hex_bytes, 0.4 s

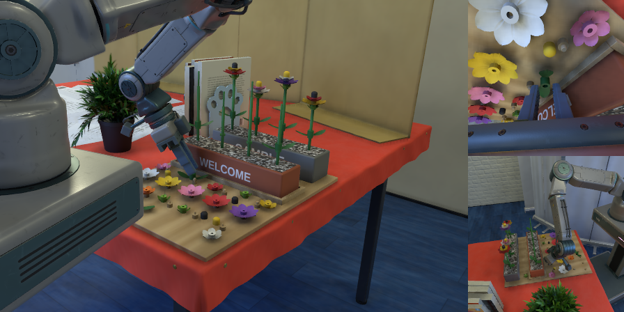R -83 402 1012, 51 86 -4, 7 0 100, 19. Base. Camera 442, 1 34 94, 100 -4 0

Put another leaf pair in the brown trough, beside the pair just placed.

84980187E800800800D2D800800800
